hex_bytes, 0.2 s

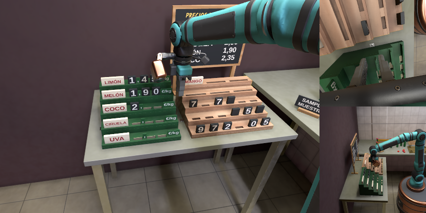R 87 414 714, 0 100 0, 19 0 -98, 26. Camera 526, 1 57 82, 100 -2 0

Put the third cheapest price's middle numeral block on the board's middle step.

A767F7824800800800C42
